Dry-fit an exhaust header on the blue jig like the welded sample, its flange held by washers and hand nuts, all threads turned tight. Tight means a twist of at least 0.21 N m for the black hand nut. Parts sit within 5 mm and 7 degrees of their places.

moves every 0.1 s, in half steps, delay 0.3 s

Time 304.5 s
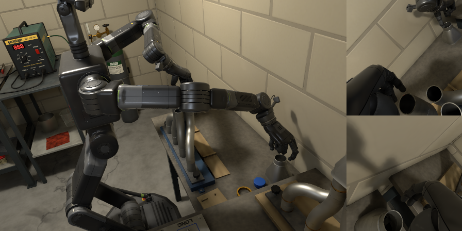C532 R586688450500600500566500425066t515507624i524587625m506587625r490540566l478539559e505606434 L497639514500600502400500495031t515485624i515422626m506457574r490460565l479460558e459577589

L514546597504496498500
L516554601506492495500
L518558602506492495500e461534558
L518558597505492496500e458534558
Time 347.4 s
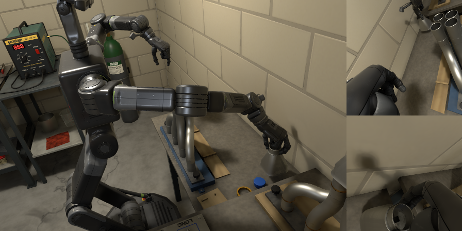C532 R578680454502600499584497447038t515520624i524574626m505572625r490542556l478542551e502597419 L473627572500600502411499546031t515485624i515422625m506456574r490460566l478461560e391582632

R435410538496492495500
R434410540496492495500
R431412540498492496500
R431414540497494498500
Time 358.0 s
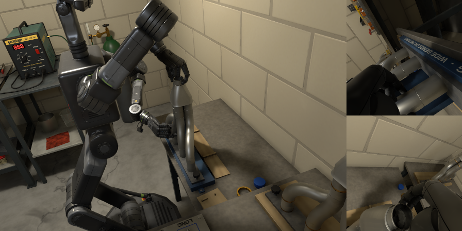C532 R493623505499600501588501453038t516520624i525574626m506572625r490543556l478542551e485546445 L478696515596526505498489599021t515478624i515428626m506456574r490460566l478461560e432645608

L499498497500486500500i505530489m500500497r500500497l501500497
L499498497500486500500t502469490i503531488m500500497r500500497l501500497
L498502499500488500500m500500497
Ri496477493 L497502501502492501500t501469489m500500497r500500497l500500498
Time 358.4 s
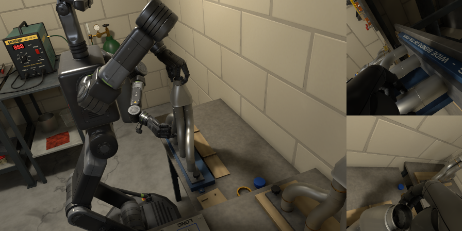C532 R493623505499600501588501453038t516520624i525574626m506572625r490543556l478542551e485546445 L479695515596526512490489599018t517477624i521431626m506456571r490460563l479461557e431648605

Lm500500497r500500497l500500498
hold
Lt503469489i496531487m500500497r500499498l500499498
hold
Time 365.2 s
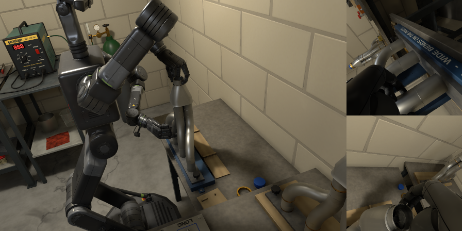C532 R493623505499600501588501453038t515520624i523574625m506572625r490543556l478542551e485546445 L479696515594526523480489597019t515477624i515430626m506456574r490460566l478460559e431652601

L497502501502502501500m500500497r500500497l500500498
L497502501502508501500m500500497r500500497l500500498
L496502502502512501500m500500497r500500497l500499498
L498502503501512503500
L498502503501510503500m500500497r500499497l500499498
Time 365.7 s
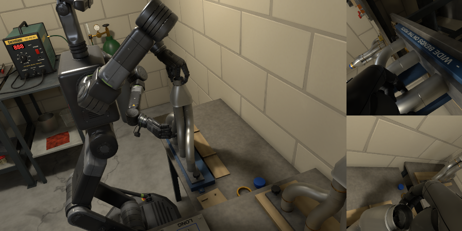C532 R493623505499600501588501453038t515520624i523574625m506572625r490543556l478542551e485546445 L479695515594525522480489597018t516476624i518431626m506456569r490460561l479460555e431652602

hold
L497502501m500500497l500499498
Lt503470490m500499498r499499499
hold
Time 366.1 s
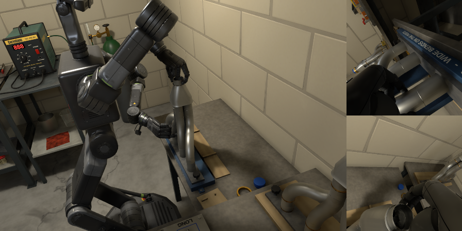C532 R493623505499600501588501453038t515520624i523574625m506572625r490543556l478542551e485546445 L479695515595526515488489599018t516476624i518431626m506456566r490459558l479459553e431649604

R500502500t502530491i498483496m500487496 Lt502477493i502526491
Rt500511498i499494499m500495499 Lt501492498i500509498r501500500
R498500499t500499500i500501500m500501500 L497502501500500500500t500501500i500499500m500501501
Rt500499500i500501500 Lt500501500i500499500
Rt500499500i500502500m500502500 Lt500501500i501498500
Rt500499500i500502500m500503500 Lt500502500i500498500
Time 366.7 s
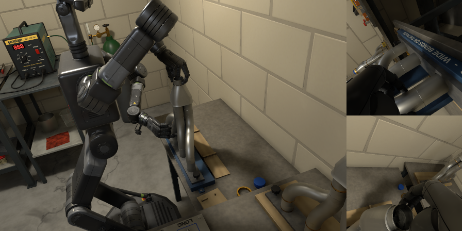C532 R493623505499600501588501453041t515518624i523575626m505573625r490543556l478542551e485546445 L479695515595526515488489599020t516478624i517430626m506455563r491459557l478458551e431649604

Rt500494499i500506500m500506500r500499501l500499501 Lt500505500i500495500m500500502r500501502l500501501
Rt500490500i500510500m501512500r500499502 Lt500510500i499491499m500500505r499501504l500500503
Rt500492500i500508500m501508500r500498506l501498505 Lt499508500i498492499m500500506l500502505
Rt500496500i500503500r500499504l501499503 Lm500500506r499499505l500501503
Rt500500501r500499507l501499506 Lm500500505l501502504
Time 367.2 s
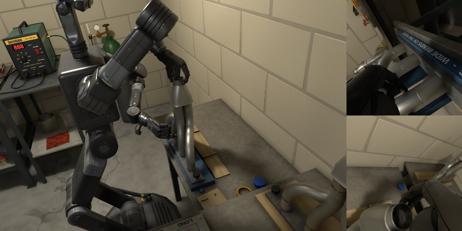C532 R492623505499600501588502453050t515514624i524580626m505578625r490543556l478542551e485546445 L478696515595526515488489599026t516481624i517425626m506456565r491459558l478459552e431649604

Rt500501500r500499505l500499504 Li499500500m500500504r500499503
Rl500499504 Lr500500502l501501503
Rl500500502
R500496500r500500501 Lr500501501
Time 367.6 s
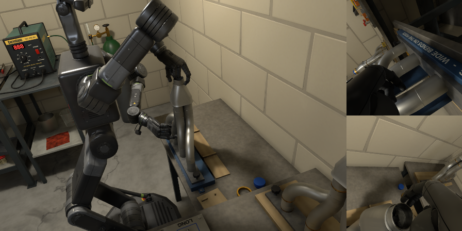C532 R492623505499600501588502453061t515508625i524585626m506584625r490541563l479540556e485546445 L478696515595526515488489599036t515488624i516418625m506457572r490459563l479461557e431649604

R500482500 L498498499r500501501
R499468497 L497498498
R500452490502498501500 L487496498500506500500
R504448476501496503500t500497500i500503500m500503500e483486457 L477492499500510500500
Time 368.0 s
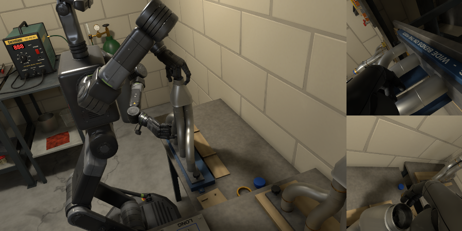C532 R493622506499600501588502453060t515509624i523585626m506584625r490540566l478539559e485546445 L478696515595526515488489599036t515488624i515419625m506456574r490459565l479461559e431649604

R514464447501492506500t500491500i500508500m500509500e489500424 L466488501500514500500
R524490419500488510500i500508500e499522395 L458484501499514504500e491480523
R534518400501486513500e504546377 L462480503495506514500e494478523
R542538396502486511500e504560377 L472476505490496525500e499476519
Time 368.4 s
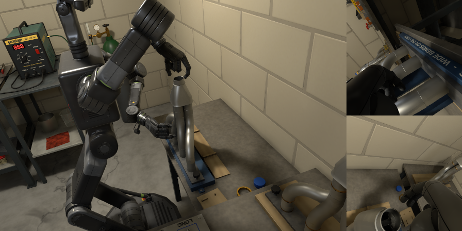C532 R494613501497600502589503455066t515506624i524588626m506588625r490540566l478539559e483544436 L474694515596526509494489599036t515488624i515419625m506456574r490460566l479461559e430648607

R546554401500488510500e500570384 L483472510489490534500e501472520
R548560409500488510500e493574396 L491466516488490535500e504462522
R548568416499490509500e490576408 L495464521487488537500e507456524
R547570423501490506500e485574419 L500462522485488536500e509448526
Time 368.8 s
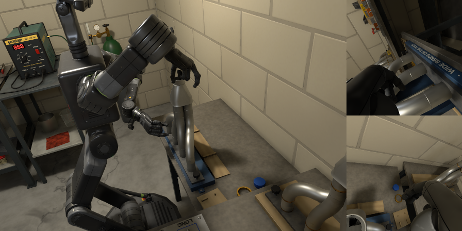C532 R501620481489599502593511464078t515500624i524593626m506593625r490540566l478539559e483555412 L468691516591540507495494600036t515488624i515419625m506456574r490460566l479461559e429643611

R547576428499492504500 L504462522487488537500
R550580430501494503500 L507462524487488537500
R550582435 L507464524487488537500
R549586439500498500500e487572459 L509464526487486537500
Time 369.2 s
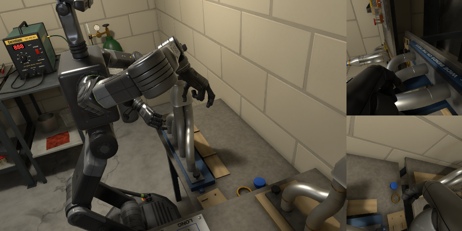C532 R511634465483599502594517471078t515500624i524593626m506593625r490540566l478539559e481570395 L467684520577563509488501599036t515488624i515419625m506456574r490460566l479461559e431633616

R548588443498500499500e490566469 L511466527487486537500
R549590446498502496500e493568476 L511464527485486536500
R549590449497504493500e494554481 L511464527485486536500
R547592452498506492500e498550489 L512462528488486535500
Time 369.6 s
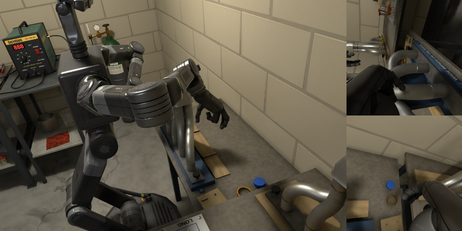C532 R521651453482598501594518472078t515500624i524593626m506593625r490540566l478539559e478584386 L469678525558581509478506597036t515488624i515419625m506456574r490460566l479461559e431620621

R547594457498508492500e506544499 L511464530488484535500
R545596458500510490500 L513462531487484537500
R545598463499512487500 L512462532485484536500
R544598467499514487500 L513458533486482534500
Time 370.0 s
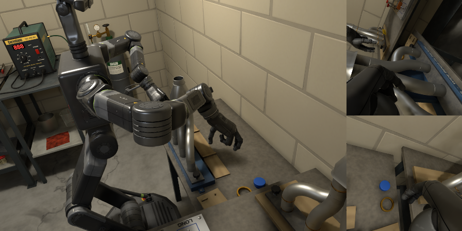C532 R531670443485599501594514469078t515500624i524593626m506593625r490540566l478539559e478594384 L470671530537593505467508594036t515488624i515419625m506456574r490460566l479461559e430604624

R541598472499514487500 L512456535486480534500
R537594474499514487500 L515452539488480535500e473444504
R530584481499512487500 L515448542487478533500
R522572489498510489500 L511446544489476531500
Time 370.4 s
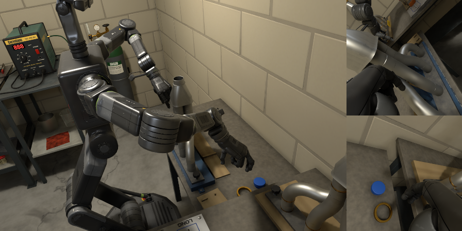C532 R540690435492600500592507461078t515500624i524593626m506593625r490540566l478539559e482601387 L472664536513599499454507588036t515488624i515419625m506456574r490460566l479461559e426588625

R515558496500506493500e525526531 L511438548490472529500
R508542498501504496500 L510430556492470526500
R503522499 L509420562496468519500
L505414567502466511500
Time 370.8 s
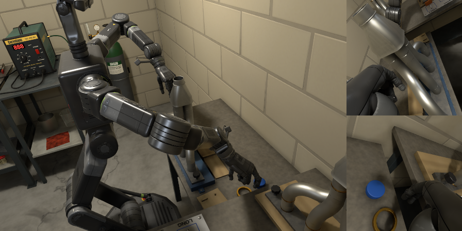C532 R545706432499600500589501455078t515500624i524593626m506593625r490540566l478539559e487608393 L475653545493599491439503579036t515488624i515419625m506456574r490460566l479461559e418583627

L500412568508466503500
L496418565512468496500e435476506
L491430559516474491500e443480502
L488446550515480489500
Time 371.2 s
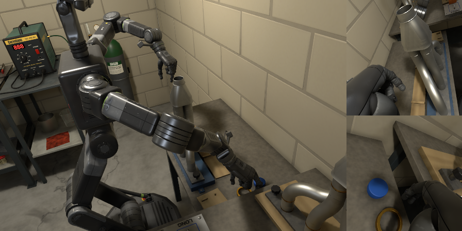C532 R546709432500600500589500454078t515500624i524593626m506593625r490540566l478539559e488610395 L476637558487599489423497563036t515488624i515419625m506456574r490460566l479461559e406580630

L488464538514486490500
L490476529510490492500
L493486517506494495500
hold
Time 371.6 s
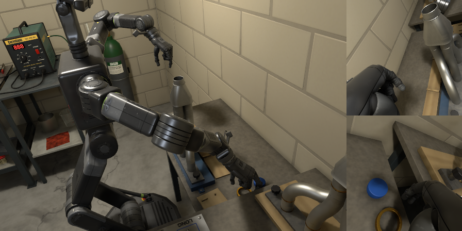C532 R546709432500600500589500454078t515500624i524593626m506593625r490540566l478539559e488610395 L475626568495600497414497550036t515488624i515419625m506456574r490460566l479461559e395578631

hold
hold
hold
hold
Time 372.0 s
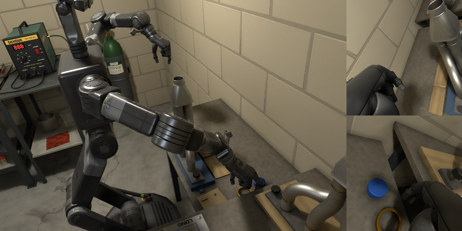C532 R546709432500600500589500454078t515500624i524593626m506593625r490540566l478539559e488610395 L474624570497600499412498548036t515488624i515419625m506456574r490460566l479461559e393579631

R499500502 L497500501
hold
hold
R500498500
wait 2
R500512500
R499526502t500504500i500499500m500497500
R497536501t500506500i500496500m500495500
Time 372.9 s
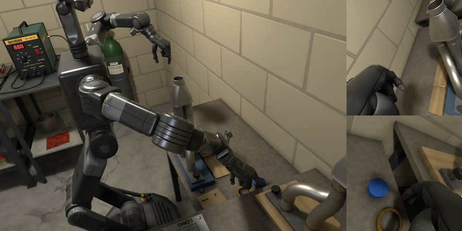C532 R546710432500600500589500454078t515500624i524593626m506593625r490540566l478539559e488610395 L474624570497600500412498548036t515488624i515419625m506456574r490460566l479461559e393579631

R497536501m500495500
R497532501t500505500i500496500m500495500
R497526501t500505500i500496500m500495500
R499514502t500505500m500495500
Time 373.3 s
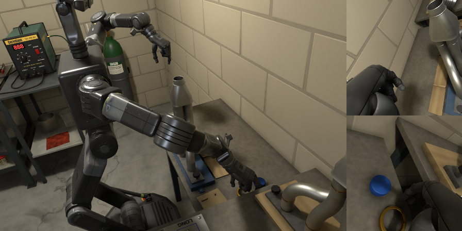C532 R546715432500600500589500454071t515504624i524591626m506590625r490540566l478539559e489613397 L474624570497600499412498548036t515488624i515419625m506456574r490460566l479461559e393579631

Rt500505500i500496500m500495500
Rt500505500i500496500m500495500
Rm500495500
Rt500499500i500496500m500500501
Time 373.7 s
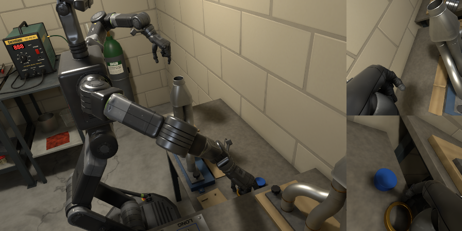C532 R546720432500600500589500454061t515510624i523586626m506584625r490540566l478539559e490616399 L474624570497600499412498548036t515488624i515419625m506456574r490460566l479461559e393579631

Ri500496500
Ri500495500m500501500
Rt500505500i500499500m500498500
Rt501514499i500497500m500494499r500500498l501500498
R500496500t501522497i499494499m500490498r500500497
R500486500t501521497i499491499m500490498l501500497
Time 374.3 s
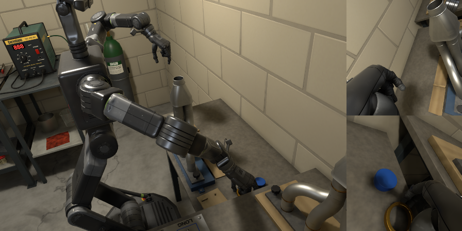C532 R546720432500600500589500454056t515511624i524581626m506582625r490540566l478539559e490616399 L474624570497600499412498548036t515488624i515419625m506456574r490460566l479461559e393579631

R500470500t501521497i499489499m500488498r500500497
R499450504500498500500r500500497l500500498
R498436511502496501500i499489499l500500498
R496420519502494501500r500500497l500500498
R492410529503492502500e489454480
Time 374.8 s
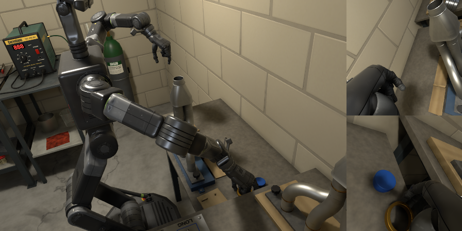C532 R546716432500600500589500454053t515513624i524581626m506581625r490540562l479539556e489613397 L474624570497600499412498548036t515488624i515419625m506456574r490460566l479461559e393579631

R490402536502492504500r500501497l500501498
R489396541502494504500
R486394546501494503500
R484396548502494501500r499501498l500501498
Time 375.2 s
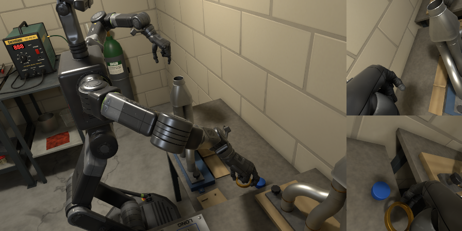C532 R545700436499600502591502458053t515513624i524581626m506580625r490540559l479540554e486604392 L474624570497600500412498548036t515488624i515419625m506456574r490460566l479461559e393579631

R479400549503494502500
R477398552503494502500
R476400554r500502499l500501499e505458511
R473404554501496503500
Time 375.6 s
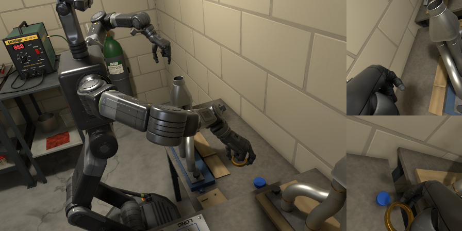C532 R542680445497600503592503462053t515513624i524581626m506580625r490541557l478541552e484597390 L474624570497600499412498548036t515488624i515419625m506456574r490460566l479461559e393579631

R471404557
R467404560
R464408560
R459410559
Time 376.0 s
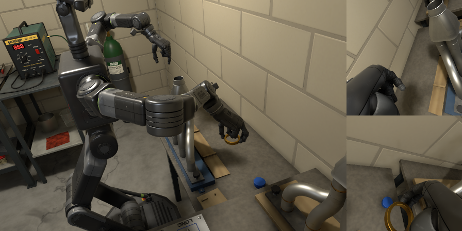C532 R537661456496600504593505465053t515513624i524581626m506580625r490543556l478542551e486589393 L474624570497600499412498548036t515488624i515419625m506456574r490460566l479461559e393579631

R455412562500500500500
R453414565500502500500
R450420565498504499500e518442556
R448424566498504499500e515440563
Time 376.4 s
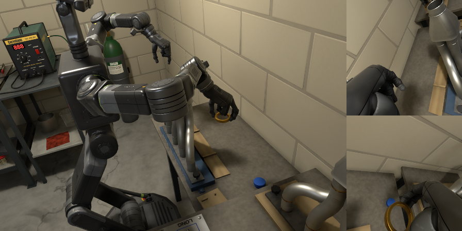C532 R529643468496600504593505465053t515513624i524581626m506580625r490543556l478542551e489581400 L474624571497600500412498548036t515488624i515419625m506456574r490460566l479461559e393579631

R442426567498504499500e511440568
R438430569498506499500e508440573
R434436569498506499500e495426581
R431444569498506499500e479410585
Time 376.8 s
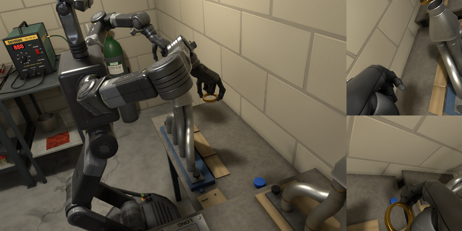C532 R519627481497600503593504463053t515513624i524581626m506580625r490543556l478542551e492570412 L474624571497600500412498548036t515488624i515419625m506456574r490460566l479461559e393579631

R429454565498506499500e469414585
R429466561498508499500e470432583
R438482552498506499500e468444575
R447496542498504499500e472456563
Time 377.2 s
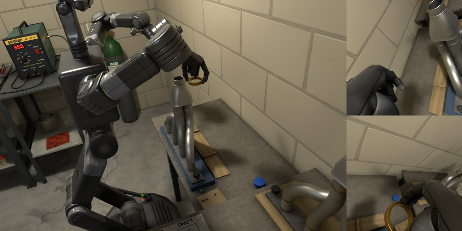C532 R506615495499600501591502459053t515513624i524581626m506580625r490543556l478542551e489553429 L474624571497600499412498548036t515488624i515419625m506456574r490460566l479461559e393579631

R463510526500504500500e483474546
R478518511500504500500
R491512503
hold
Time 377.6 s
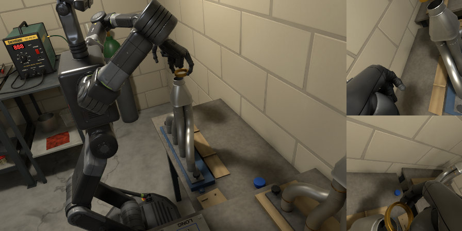C532 R495612505500600500589500455053t515513624i524581626m506580625r490543556l478542551e484545442 L474624571497600499412498548036t515488624i515419625m506456574r490460566l479461559e393579631

hold
R501498498
hold
hold
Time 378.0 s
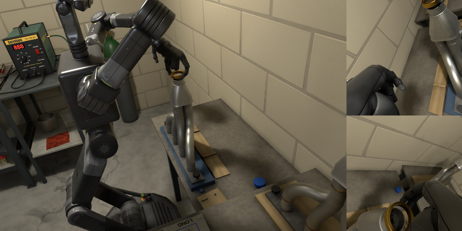C532 R493615506500600500589500454053t515513624i524581626m506580625r490543556l478542551e484545444 L474624571497600499412498548036t515488624i515419625m506456574r490460566l479461559e393579631

R501500496502500504500
R503500495503500507500
R503500495505500511500
R505502496505500511500
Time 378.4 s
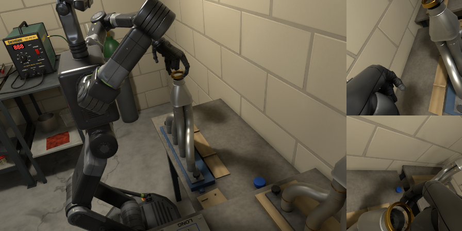C532 R493615506499600500589501454053t515513624i524581626m506580625r490543556l478542551e484545443 L474624571497600499412498548036t515488624i515419625m506456574r490460566l479461559e393579631

R505502496507500512500
R503502495505500511500
R502500497503500509500t502521497
R502502497
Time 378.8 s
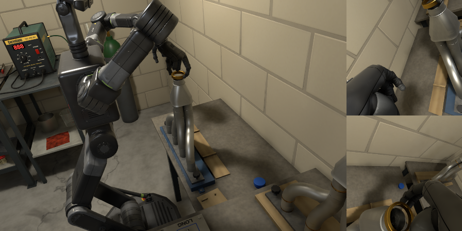C532 R493616506492600503588509454053t515513624i524581626m506580625r490543556l478542551e486547440 L474624571497600499412498548036t515488624i515419625m506456574r490460566l479461559e393579631

R499504497
R499504497502500501500
R499502497
R498500496
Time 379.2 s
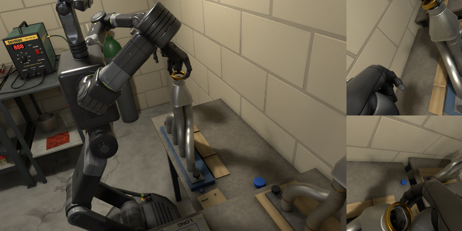C532 R494616506488599505588513454053t516513624i524581626m506580625r490543556l478542551e487549439 L474624571497600499412498548036t515488624i515419625m506456574r490460566l479461559e393579631

R497500498499500497500
R496500499
R496500499496500495500
R496502499496500492500
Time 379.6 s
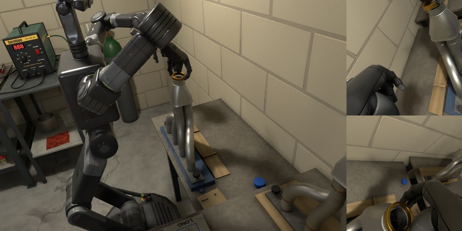C532 R493617506488599505588514454053t516513624i524581626m506580625r490543556l478542551e487549439 L474624571497600499412498548036t515488624i515419625m506456574r490460566l479461559e393579631

R496502499495500489500
R496504499495500489500
R497506498495500489500
R497508498496500492500
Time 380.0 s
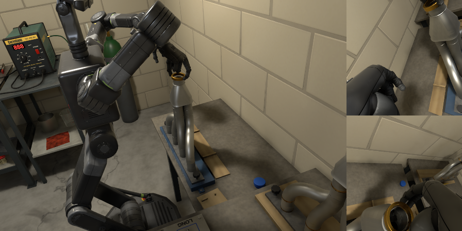C532 R493617506493600503588508454053t516513624i524581626m506580625r490543556l478542551e487548442 L474624571497600499412498548036t515488624i515419625m506456574r490460566l479461559e393579631

R498510496
R499510497499500497500
R499510497
R501508498
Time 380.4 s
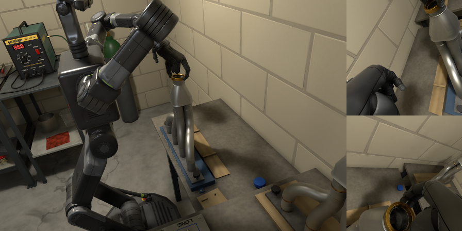C532 R493619507498600499589501454053t516513624i524581626m506580625r490543556l478542551e486547445 L474624571497600499412498548036t515488624i515419625m506456574r490460566l479461559e393579631

R501508498
R498508499
R498508499498500499500
R498506499
